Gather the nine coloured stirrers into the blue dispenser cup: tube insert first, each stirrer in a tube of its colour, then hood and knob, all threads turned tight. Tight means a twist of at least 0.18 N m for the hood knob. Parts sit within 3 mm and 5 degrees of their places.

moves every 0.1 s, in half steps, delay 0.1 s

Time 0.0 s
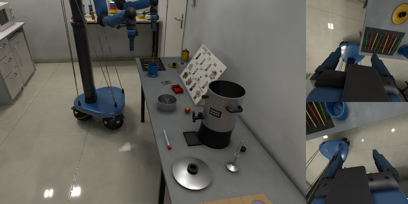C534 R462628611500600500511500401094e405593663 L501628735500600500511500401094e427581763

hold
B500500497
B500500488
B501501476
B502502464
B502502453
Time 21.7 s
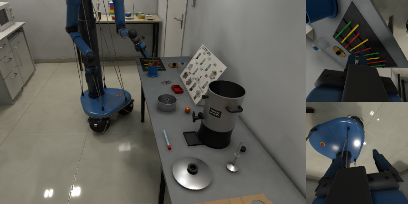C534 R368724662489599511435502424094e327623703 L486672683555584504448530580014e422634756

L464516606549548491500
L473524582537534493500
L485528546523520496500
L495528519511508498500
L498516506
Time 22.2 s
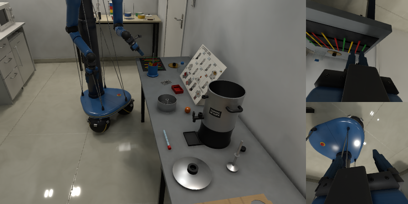C534 R368724662489599511435502424094e327623703 L479677705563577512480500598014e416633773

hold
hold
L500500500
hold
hold
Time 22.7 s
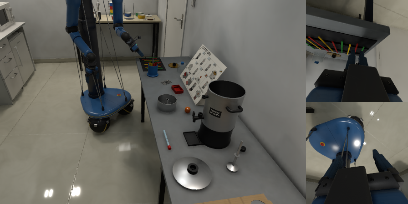C534 R368724662489599511435502424094e327623703 L479679705563576513480500598014e416633773

hold
L505500498
L511502498
L511508500
L506516500
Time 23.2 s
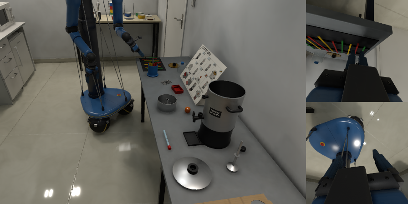C534 R368724662489599511435502424094e327623703 L480680705563576513480500598014e416633772

L502526501
L500532500
L500528500
L500518500
hold
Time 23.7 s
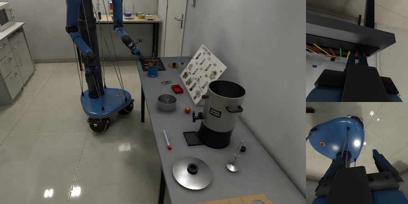C534 R368724662489599511435502424094e327623703 L481686705563576513480500598014e416633772

L500502500
L500500500500502500486
hold
hold
hold
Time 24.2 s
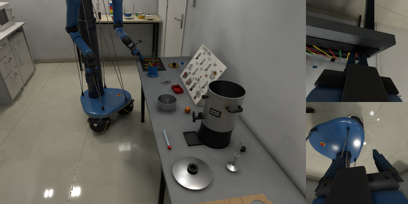C534 R368724662489599511435502424094e327623703 L481687705563576513481500598010e416633772

hold
hold
hold
hold
L500490500
L501480496497498501500
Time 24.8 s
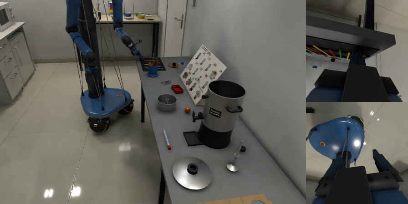C534 R368724662489599511435502424094e327623703 L481686705563576513481500598005e416633772

L506470485494494504500
L512464468491490507500
L521460446485486511500
L529462430476480517500
L534460417471476521500
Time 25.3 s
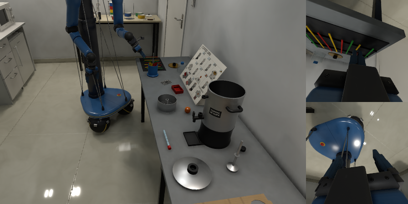C534 R368724662489599511435502424094e327623703 L485676694555583509469510595005e420634761

L534456412469474525500
L532452410467474526500
L533450408465474529500
L534448406464474531500
L533446403462474532500
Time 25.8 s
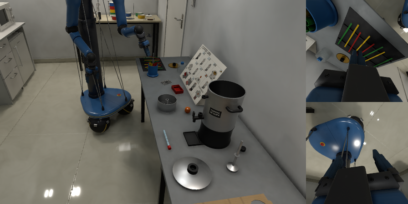C534 R368724662489599511435502424094e327623703 L494663669531595491442526577005e434631738

L530442404460476536500
L529436406459478540500
L528428410458478542500
L527420414458478544500
L523410419459482546500
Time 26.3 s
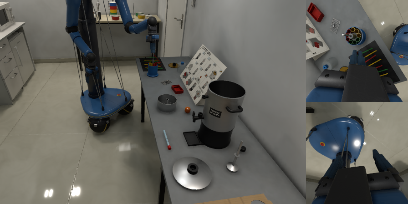C534 R368724662489599511435502424094e327623703 L503645643500591459418524551005e453620723

L522402427460486549500
L518404441462490548500
L513416456466494543500
L508458473475496531500
L505502487484498520500
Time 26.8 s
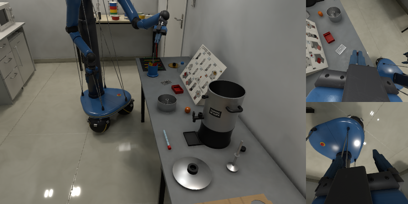C534 R368724662489599511435502424094e327623703 L507623629472568432408502540005e467610719

L500524496
L498528499
L498520499500500500500
hold
hold
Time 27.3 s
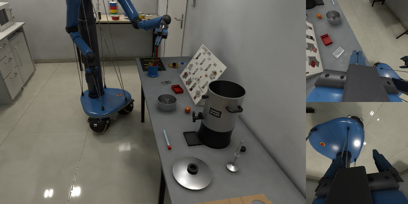C534 R368724662489599511435502424094e327623703 L507628628470564430408500539005e466611720

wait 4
L501502503
L501508503502500501500
L501524503
L500542500
L500562500
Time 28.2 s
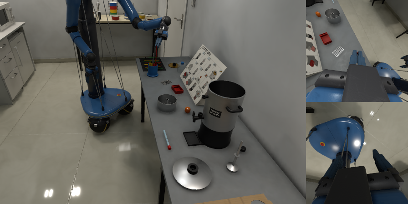C534 R368724662489599511435502424094e327623703 L507634628469565430408499539005e466612720

L500572500
L500574500
L500568500
L500550500
L499532502500500500510
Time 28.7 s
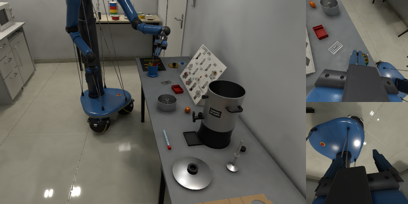C534 R368724662489599511435502424094e327623703 L507652628469565430408499539005e465613721

L499514502500500500509
L500504500
L500500500
hold
hold
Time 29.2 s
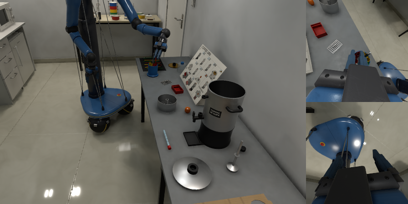C534 R368724662489599511435502424094e327623703 L507654628469565430408499539014e465613721

hold
hold
hold
hold
hold
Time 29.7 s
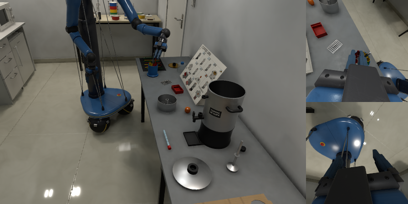C534 R368724662489599511435502424094e327623703 L507654628469565430408499539014e465613721

L503486508
L506474517
L508470524501500498500
L505474532505504493500
L496502544516512480500
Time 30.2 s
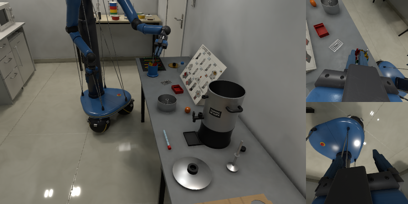C534 R368724662489599511435502424094e327623703 L509648635471568433409502541014e464615724

L485538556526520467500
L477560577536530452500
L475566600544538440500
L473562610547542434500
L471558609549544433500
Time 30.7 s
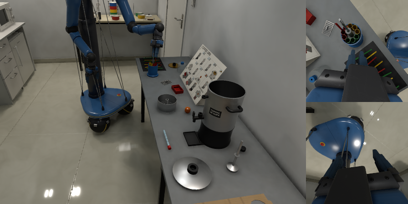C534 R368724662489599511435502424094e327623703 L503663656494594465430521568014e450624731

L465550602551546434500
L459540591548544435500
L451532578548542435500
L447524565548540437500
L454520549539532449500
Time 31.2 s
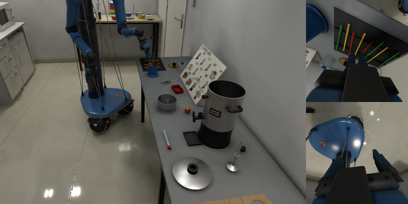C534 R368724662489599511435502424094e327623703 L491673680546589502476511596014e426633748

L464522533528522461500
L480526518517512477500
L491526507508506490500
L497516501
L499506502500500500500
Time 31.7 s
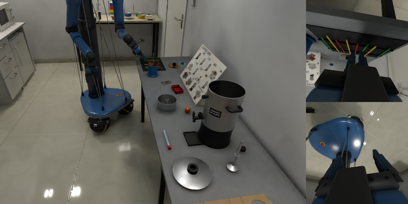C534 R368724662489599511435502424094e327623703 L486679685564577507489500599014e422634756

hold
hold
hold
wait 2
L507498498
L511500500
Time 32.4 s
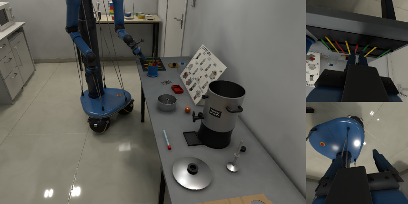C534 R368724662489599511435502424094e327623703 L486679685564577507489500599014e422634756

L511506500
L509514499
L506524500
L502532501
L500528500
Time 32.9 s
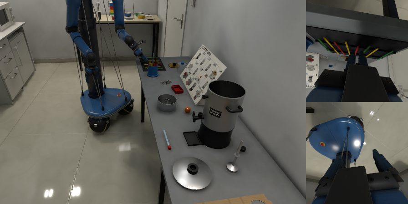C534 R368724662489599511435502424094e327623703 L488683685564577507488500599014e422634755

L500518500
hold
hold
L498500499500500500486
hold
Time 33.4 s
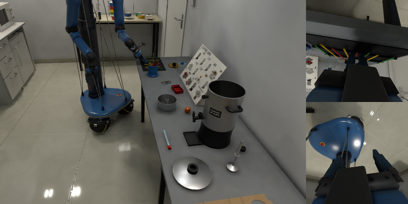C534 R368724662489599511435502424094e327623703 L488687685564577507489500599014e422634755

hold
hold
hold
hold
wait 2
L501488498
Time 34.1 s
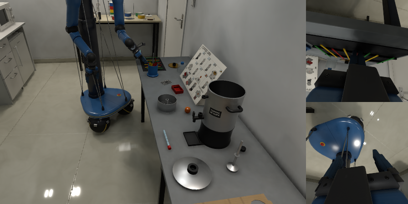C534 R368724662489599511435502424094e327623703 L488687685564577507489500599005e422634755

L501476496497498501500
L503464482486490508500
L503456465475480516500
L507444443461468528500
L510436423452458537500
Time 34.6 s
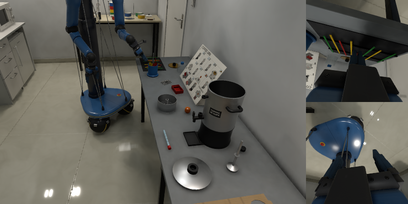C534 R368724662489599511435502424094e327623703 L489678679556583503477512597005e425634749

L515426411445454543500
L518418408444454545500
L522410408446456546500
L525408411448458546500
L530406417449460545500
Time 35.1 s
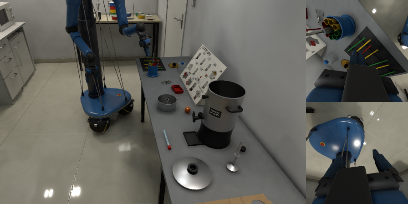C534 R368724662489599511435502424094e327623703 L494653652520593470427535558005e440628731

L534404423450464547500
L537402433452468548500
L539402444454472549500
L536410456459476546500
L531424469463482540500
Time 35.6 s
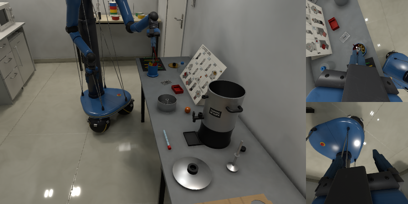C534 R368724662489599511435502424094e327623703 L505627635496575435403513521005e456619724

L522466483474488529500
L514506492485494518500
L506528496491498507500
L503532499
L499522502500500500500
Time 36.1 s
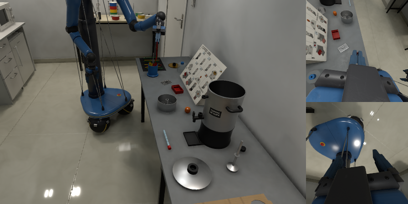C534 R368724662489599511435502424094e327623703 L508626633489564424401500514005e458619726

hold
hold
hold
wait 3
L503502499499500502500
L503508499
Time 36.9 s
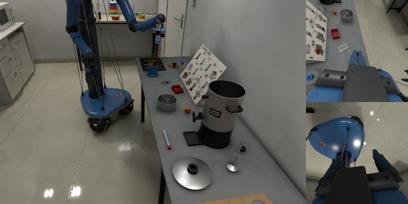C534 R368724662489599511435502424094e327623703 L508628633489564424401500514005e458619726

L502524501499500502500
L502542501
L500560500
L499572502
L499574502
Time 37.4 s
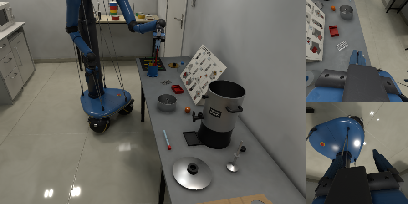C534 R368724662489599511435502424094e327623703 L509641633488564424401499515005e456621728

L500568500
L500552500
L500532500500500500510
L499514502502500501509
hold
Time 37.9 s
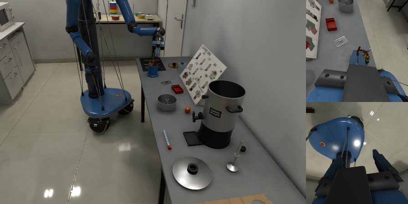C534 R368724662489599511435502424094e327623703 L509654633488564424401499515014e455622729

hold
hold
hold
hold
hold
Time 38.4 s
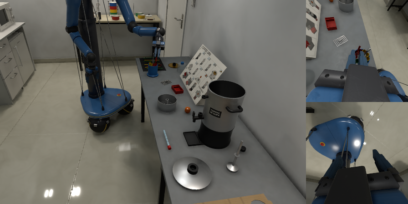C534 R368724662489599511435502424094e327623703 L509654633488564424401499515014e455622729

L502488507
L501476515
L500468522501500498500
L499468525504502495500
L487490518512510485500
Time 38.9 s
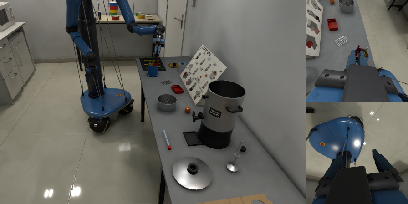C534 R368724662489599511435502424094e327623703 L509647637489565425401500515014e454623731

L473516509523518474500
L460534508535528464500
L454542513544536453500
L455544521548540448500
L461542528549544446500
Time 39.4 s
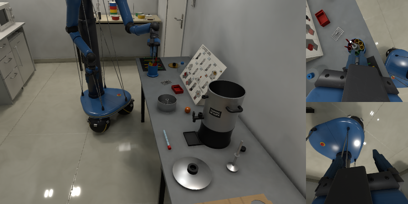C534 R368724662489599511435502424094e327623703 L499656641501588453415525546014e448624727

L468542533550546447500
L474542535550546448500
L480540535550546448500
L484540537552548447500
L486536531552546449500
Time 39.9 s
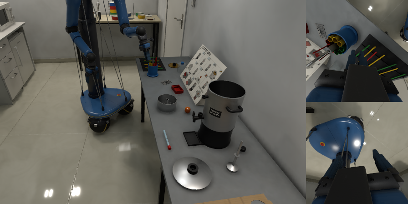C534 R368724662489599511435502424094e327623703 L492667650536593491460524588014e436627727

L488532525548542452500
L491534518539534459500
L493536512529524470500
L495534507515514482500
L497528503
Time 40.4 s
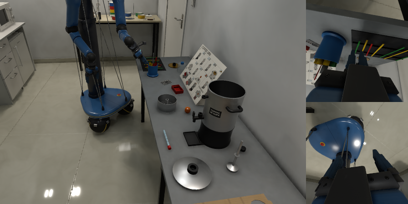C534 R368724662489599511435502424094e327623703 L489678655564577505492500600014e429628729

L499514502501500498500
L500504500
hold
hold
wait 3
L506500500
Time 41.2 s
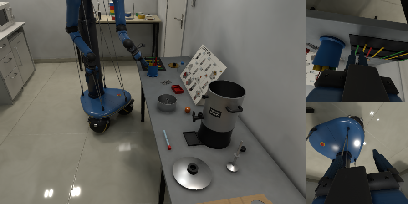C534 R368724662489599511435502424094e327623703 L489679655564576505492500600014e429628729

L513500501
L513506501
L510514502
L506524502
L500530500500502500500
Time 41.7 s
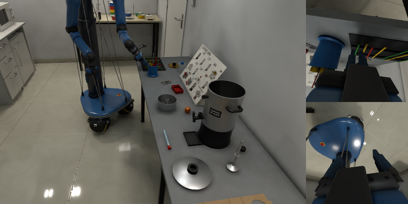C534 R368724662489599511435502424094e327623703 L492681655564577505492500600014e430628728

L498528499
L500520500
L500508500
L500502500
hold
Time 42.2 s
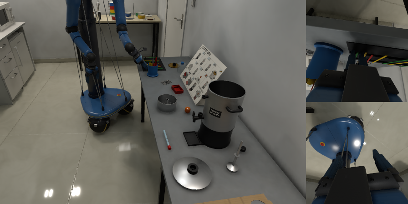C534 R368724662489599511435502424094e327623703 L492687655564577505493500600014e430628727

L500500500500500500486
hold
hold
hold
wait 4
L500488500500498500500
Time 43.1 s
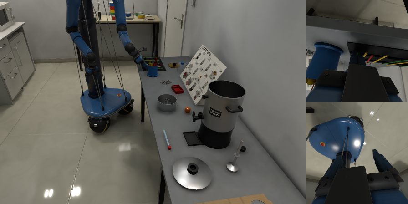C534 R368724662489599511435502424094e327623703 L492687655564577505493500600005e430628727

L501476498497496501500
L503462493486488503500
L508450486474478507500
L513440477457464511500
L518432470445452515500
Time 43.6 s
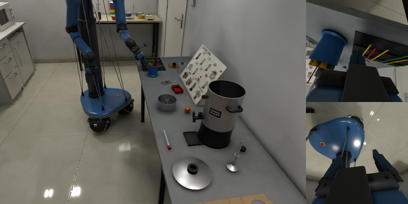C534 R368724662489599511435502424094e327623703 L493675652560580499475519595005e432628728

L521426467439448519500
L521424467436446521500
L521420467436446522500
L520420469438448523500
L522420472439448526500
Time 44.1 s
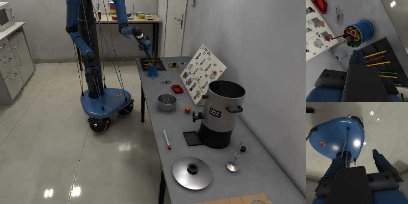C534 R368724662489599511435502424094e327623703 L499652642548584474426554539005e437626726

L520422476440450528500
L519422477442452529500
L518422481443454532500
L516422485442458534500
L515424489444460534500
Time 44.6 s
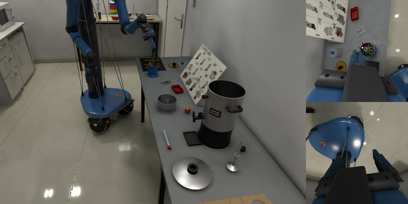C534 R368724662489599511435502424094e327623703 L504632637541577451409536481005e442625726

L513432494448464534500
L510446497454470530500
L506482500468480522500
L502518501480488514500
L502534501489494506500
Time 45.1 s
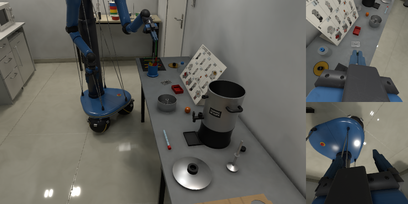C534 R368724662489599511435502424094e327623703 L506624637538565434412502452005e443626730

L500534500497498503500
L500520500
L500506500
hold
hold
hold
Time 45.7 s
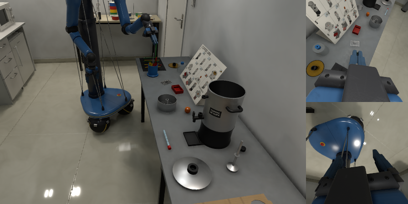C534 R368724662489599511435502424094e327623703 L506628637537565433413500451005e441627732

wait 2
L502502501
L501508503
L501524503497500501500
L502542501
L502558501
L500570500
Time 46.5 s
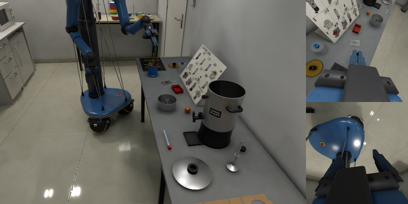C534 R368724662489599511435502424094e327623703 L507635637537564433413499451005e439629735

L499574502
L500566500
L499550502
L499532502500500500510
L500514500500500500509
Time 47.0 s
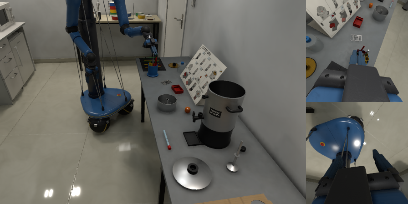C534 R368724662489599511435502424094e327623703 L507653637537564433413499451005e437630738

L500504500
hold
hold
hold
hold
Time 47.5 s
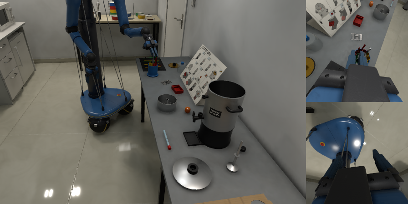C534 R368724662489599511435502424094e327623703 L507653637537564433413499451014e437630738

hold
hold
hold
hold
hold
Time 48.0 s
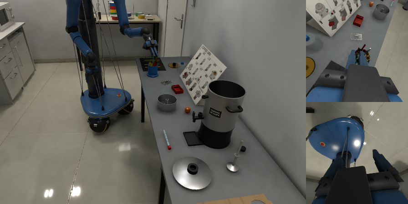C534 R368724662489599511435502424094e327623703 L507653637537564433413499451014e437630738

hold
hold
L495488507
L490474515
L483460528503502499500
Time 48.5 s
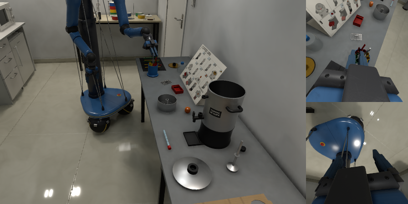C534 R368724662489599511435502424094e327623703 L506651638537564433413499451014e436631740

L479452539506504496500
L473472548518510487500
L469506552529518479500
L465540557544528470500
L464564566555538463500
